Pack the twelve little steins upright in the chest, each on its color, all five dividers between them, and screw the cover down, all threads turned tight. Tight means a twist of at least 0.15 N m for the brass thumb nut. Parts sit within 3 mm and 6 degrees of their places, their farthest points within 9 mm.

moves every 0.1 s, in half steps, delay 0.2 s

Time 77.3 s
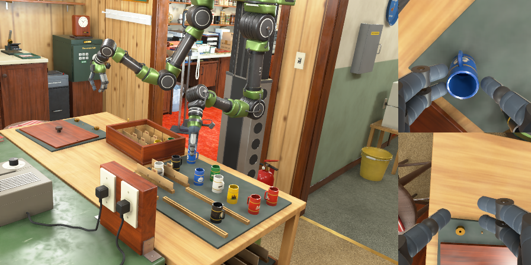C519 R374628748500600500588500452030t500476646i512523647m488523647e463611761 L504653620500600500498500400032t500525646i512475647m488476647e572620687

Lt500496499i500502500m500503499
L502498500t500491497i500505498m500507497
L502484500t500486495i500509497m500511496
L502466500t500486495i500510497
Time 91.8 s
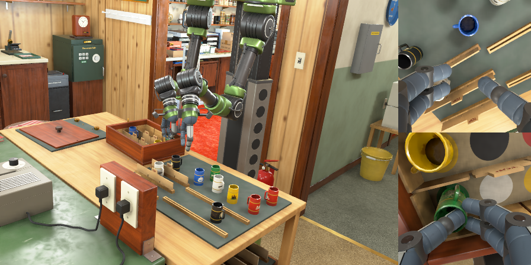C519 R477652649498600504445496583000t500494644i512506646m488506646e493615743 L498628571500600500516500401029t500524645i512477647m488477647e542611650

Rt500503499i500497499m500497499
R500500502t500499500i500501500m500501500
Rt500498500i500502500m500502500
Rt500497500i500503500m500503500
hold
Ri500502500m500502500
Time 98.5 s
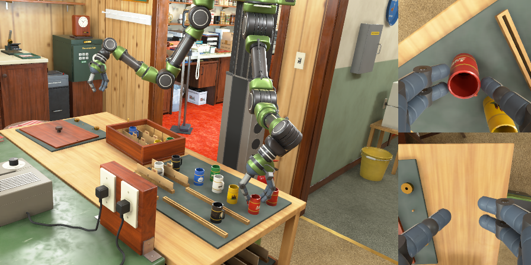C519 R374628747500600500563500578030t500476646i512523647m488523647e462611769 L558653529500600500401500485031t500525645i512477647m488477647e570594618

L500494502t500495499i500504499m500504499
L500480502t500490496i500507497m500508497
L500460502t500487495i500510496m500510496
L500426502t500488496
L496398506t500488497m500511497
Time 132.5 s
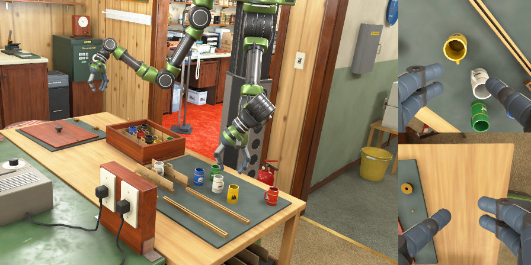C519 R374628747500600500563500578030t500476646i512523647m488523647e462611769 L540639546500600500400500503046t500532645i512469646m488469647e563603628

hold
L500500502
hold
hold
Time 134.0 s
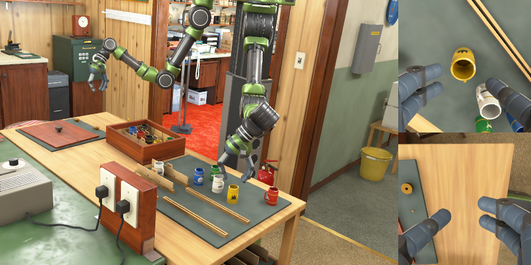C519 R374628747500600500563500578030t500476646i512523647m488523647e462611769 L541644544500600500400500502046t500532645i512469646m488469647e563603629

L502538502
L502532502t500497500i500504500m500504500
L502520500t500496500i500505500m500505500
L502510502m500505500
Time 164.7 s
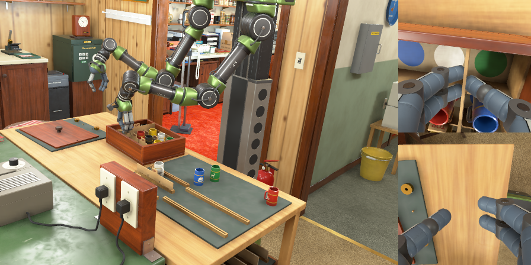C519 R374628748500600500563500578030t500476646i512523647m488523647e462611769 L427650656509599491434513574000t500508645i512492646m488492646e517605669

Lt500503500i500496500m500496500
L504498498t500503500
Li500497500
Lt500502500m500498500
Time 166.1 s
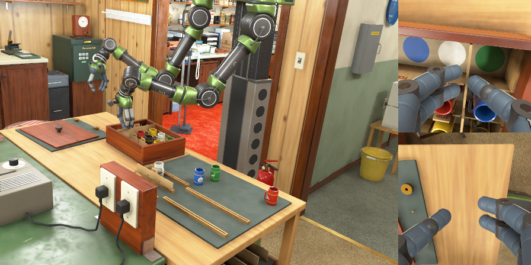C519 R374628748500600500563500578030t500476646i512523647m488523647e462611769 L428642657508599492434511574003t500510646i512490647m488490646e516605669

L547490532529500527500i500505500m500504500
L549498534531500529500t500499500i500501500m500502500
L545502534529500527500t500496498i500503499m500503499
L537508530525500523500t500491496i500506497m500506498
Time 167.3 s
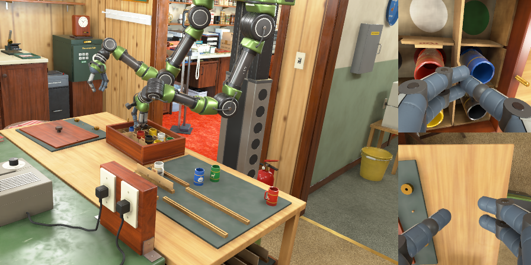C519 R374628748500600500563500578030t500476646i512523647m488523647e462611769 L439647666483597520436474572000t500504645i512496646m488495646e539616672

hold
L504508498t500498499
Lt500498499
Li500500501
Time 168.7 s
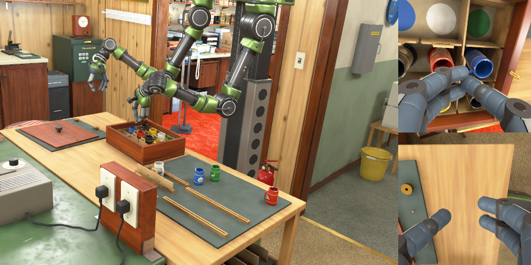C519 R374628748500600500563500578030t500476646i512523647m488523647e462611769 L441637660483597518430475567000t500507645i512493646m488493646e538615670

L542498404498456490500i500495500
L545500396498454490500t500502500
L545500394501454488500
L545500394501454488500
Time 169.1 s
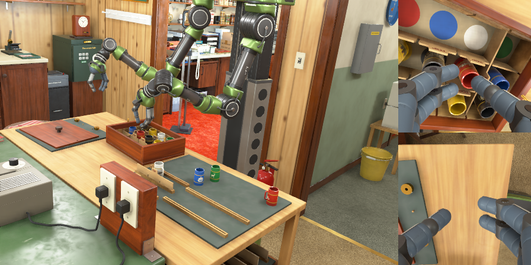C519 R374628748500600500563500578030t500476646i512523647m488523647e462611769 L448636643485598514414480546014t500517646i512485647m488486647e541616668

L545498394499454488500
L545498394499454488500
L545498394499454488500
L545498394498454490500
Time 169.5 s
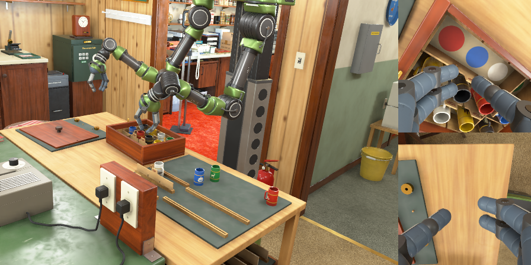C519 R374628748500600500563500578030t500476646i512523647m488523647e462611769 L455636624489599510403487519014t500516646i512485647m488485647e542615664

L545498394498454490500
L545498392499454488500
L545498394499454488500
L545500394499454488500
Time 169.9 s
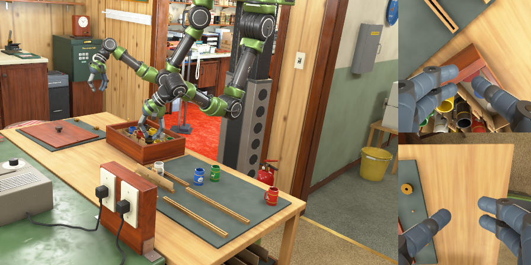C519 R374628748500600500563500578030t500476646i512523647m488523647e462611769 L463636604493599508401494491014t500516646i512485647m488485647e541614658

L545500394499454488500
L545498392499454488500
L545498394499454488500
L545498394496454490500
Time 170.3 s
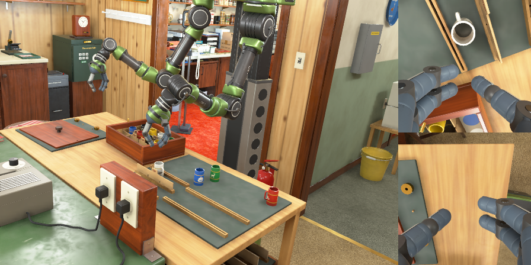C519 R374628748500600500563500578030t500476646i512523647m488523647e462611769 L470636585499600507407501463014t500516646i512485647m488485647e539611650

L543498398496454490500
L540500404498458490500
L533506421498464490500
L527514443498472492500
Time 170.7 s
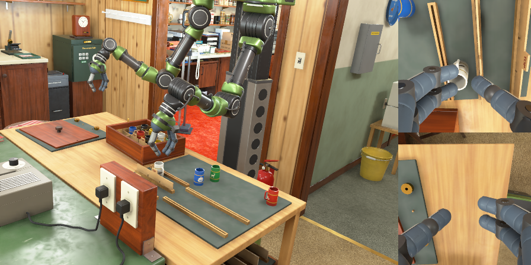C519 R374628748500600500563500578030t500476646i512523647m488523647e462611769 L478636566503600506422506438014t500516646i512485647m488485647e537606641

L518526465498484496500
L511532480
L504526492
hold
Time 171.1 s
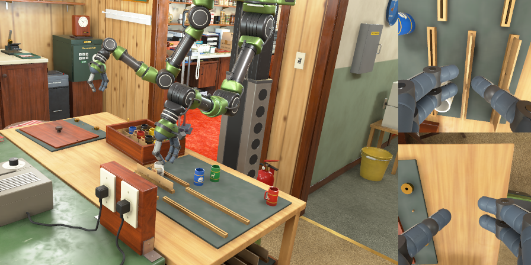C519 R374628748500600500563500578030t500476646i512523647m488523647e462611769 L481640557506600507430509429014t500516646i512485647m488485647e536603637

L502502502
hold
hold
hold
hold
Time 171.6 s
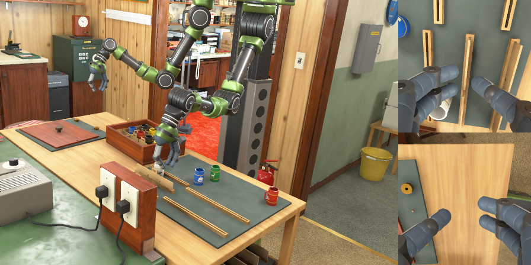C519 R374628748500600500563500578030t500476646i512523647m488523647e462611769 L481642557506600506430509429014t500516646i512485647m488485647e536603637

L500498504
hold
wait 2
L502512502500498500500
L502530502
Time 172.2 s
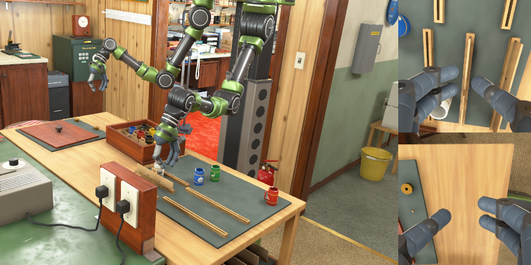C519 R374628748500600500563500578030t500476646i512523647m488523647e462611769 L481642557506600506430509429014t500516646i512485647m488485647e536603637

L502556502
L502570502
L502566502
L502550502t500496500i500504500m500505500
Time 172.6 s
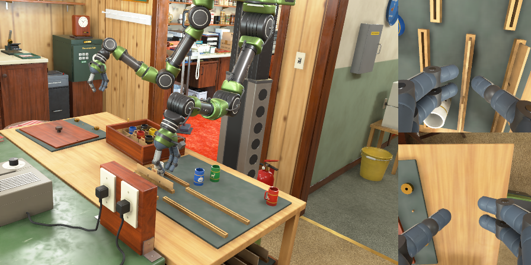C519 R374628748500600500563500578030t500476646i512523647m488523647e462611769 L481650558506600507431509428014t500516646i512485647m488485647e537604639

L502530502t500495500i500505500m500506500
L502514502t500495500i500505500m500506500
L502504500t500495500i500505500m500506499
Lt500495500i500505500m500506499
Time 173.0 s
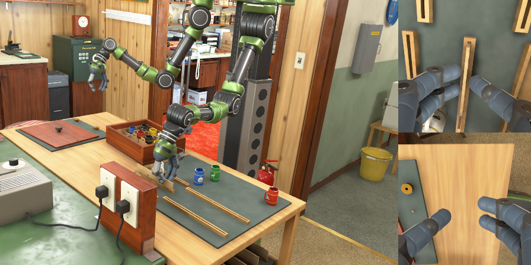C519 R374628748500600500563500578030t500476646i512523647m488523647e462611769 L481658558506600506431509428005t500512646i512489647m488490647e537605639

Lt500495500i500505500
Lt500495498i500503499m500504498
Lt500486492i500510495m500512494
L502496502t500477486i500517491m500519490
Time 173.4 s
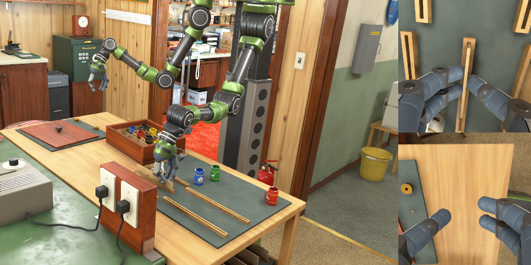C519 R374628748500600500563500578030t500476646i512523647m488523647e462611769 L481658558506600506431509428000t500509646i512492647m488493647e537605639

L502484502t500475484i500519489m500521488
L502464502t500476485i500519489m500522488
L500438502i500519490
L500416502t500477486
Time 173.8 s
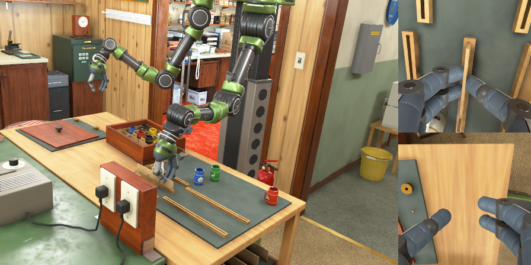C519 R374628748500600500563500578030t500476646i512523647m488523647e462611769 L481655558506600506431509428000t500507644i512493646m488493646e538605639

L498394506
L495386514500502500500
L487408529500514500500
L478442549502530498500
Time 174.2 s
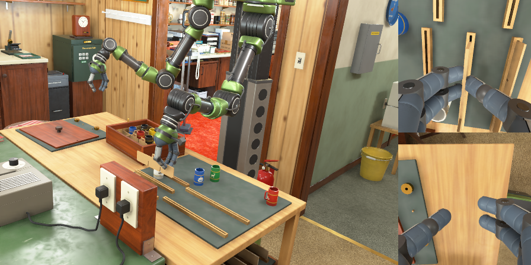C519 R374628748500600500563500578030t500476646i512523647m488523647e462611769 L481638558506600506431508428000t500507644i512493646m488493646e536603638

L467474573502544498500
L456490588502550498500
L452498598502554500500
L449498602502556500500
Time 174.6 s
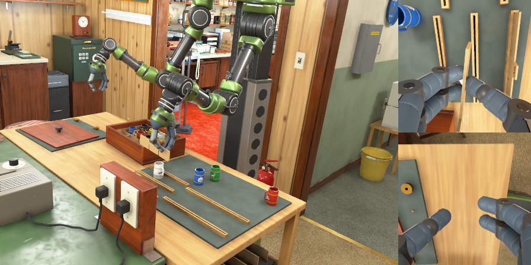C519 R374628748500600500563500578030t500476646i512523647m488523647e462611769 L475631570508600505416509446000t500507644i512493646m488493646e534605641

L451500604502556500500
L449498604502556500500
L449500602502556500500
L449498602502556500500
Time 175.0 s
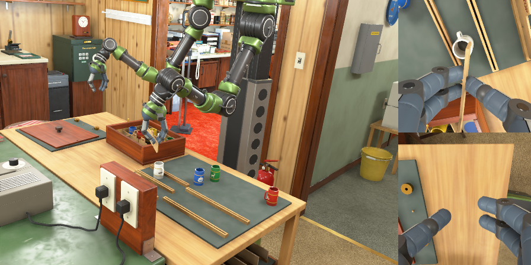C519 R374628748500600500563500578030t500476646i512523647m488523647e462611769 L466631588510600502403510478000t500507644i512493646m488493646e533608648

L451500602502556500500
L451498602502556500500
L451498602500556500500
L449498602502556500500
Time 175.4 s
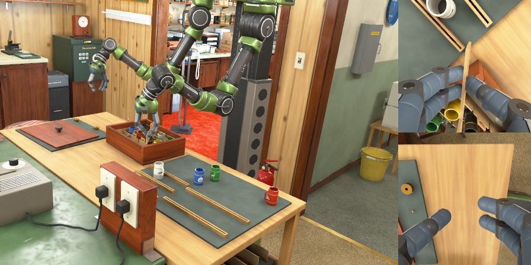C519 R374628748500600500563500578030t500476646i512523647m488523647e462611769 L457631606510599499401510513000t500507644i512493646m488493646e531609654

L449498602502556498500
L449498602502556498500
L452498600502554500500
L454500598502554500500
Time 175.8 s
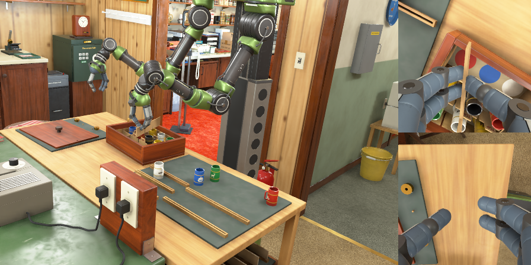C519 R374628748500600500563500578030t500476646i512523647m488523647e462611769 L447631625510599495412511546000t500507644i512493646m488493646e526608659

L462506582502548500500
L471510565502540500500
L482522541502524500500
L491530524
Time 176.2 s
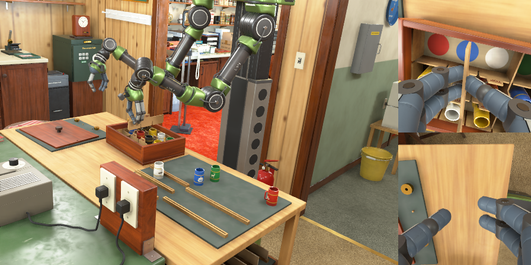C519 R374628748500600500563500578030t500476646i512523647m488523647e462611769 L440632640509599493430511571000t500507644i512493646m488493646e521607663

L497526512
hold
L502502500
hold
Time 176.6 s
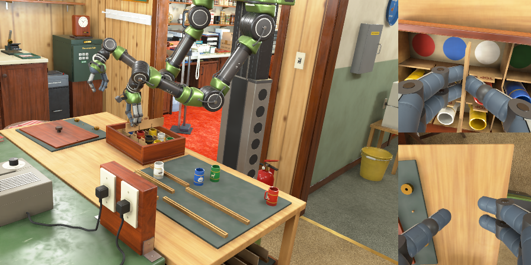C519 R374628748500600500563500578030t500476646i512523647m488523647e462611769 L438636644509599493434511574000t500507644i512493646m488493646e521607665

hold
hold
Lt500478487m500523487
L504498498
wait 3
L502504498500502500500
L502510498500502498500
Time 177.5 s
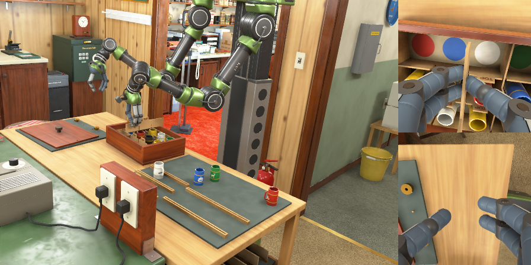C519 R374628748500600500563500578030t500476646i512523647m488523647e462611769 L438636643508599493434511574000t500507644i512493646m488494646e521607665

L502516498
L504520500
L504524500
L504522500
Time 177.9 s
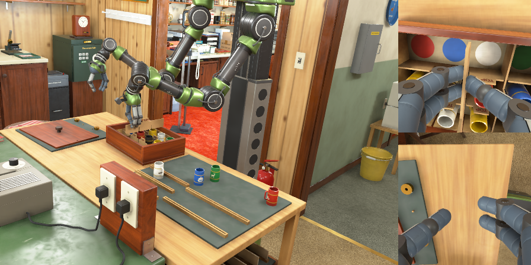C519 R374628748500600500563500578030t500476646i512523647m488523647e462611769 L438639643509599493434511575000t500507644i512493646m488494646e522607665

L502514500
L502506500
hold
hold
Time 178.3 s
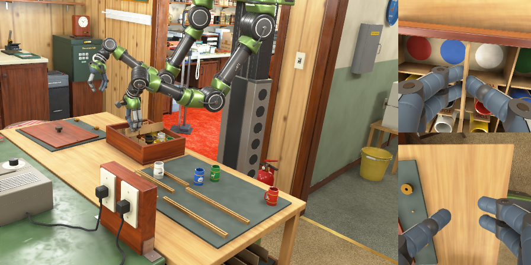C519 R374628748500600500563500578030t500476646i512523647m488523647e462611769 L438642643509599493434511575000t500507644i512493646m488494646e522608665

hold
L504508500
L504518500
L504528498
L502532498
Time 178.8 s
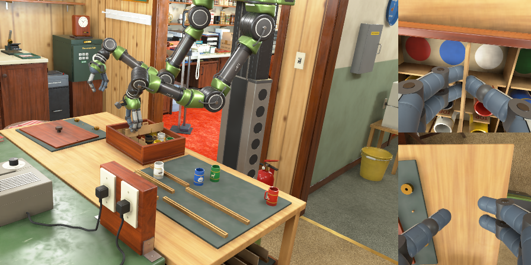C519 R374628748500600500563500578030t500476646i512523647m488523647e462611769 L438643643509599493434511575000t500507644i512493646m488494646e523608665

L502530498
L502522500
L504512500
Lt500483491i500515493m500518491
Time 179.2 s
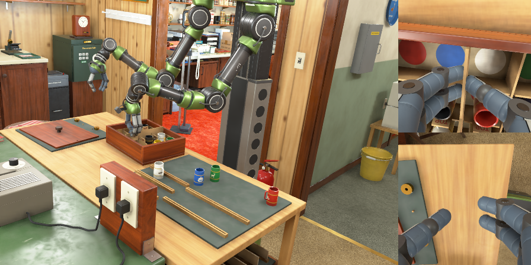C519 R374628748500600500563500578030t500476646i512523647m488523647e462611769 L438649643510599493434511575000t500507644i512493646m488494646e524609665

Lt500494498i500505498m500506498
Lt500501500i500499500m500499500
Lt500502500i500498500m500498500
Lt500503500i500497500m500497500
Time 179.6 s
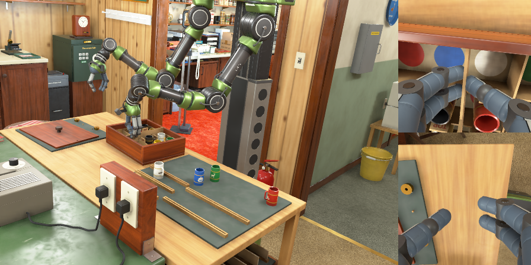C519 R374628748500600500563500578030t500476646i512523647m488523647e462611769 L438650643509599493435511575000t500508645i512492646m488493647e524609666

Lt500504500i500496500m500496500
L502500500
Lm500497500
L502498500t500502500i500498500m500497500
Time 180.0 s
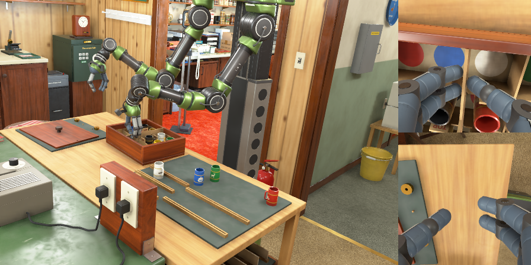C519 R374628748500600500563500578030t500476646i512523647m488523647e462611769 L438650643510599493434511575007t500512645i512488646m488489647e524609666

Lm500498500
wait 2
L502482500t500501501
L504466500t500497501i500503500m500504500
L506446502i500504500m500505500
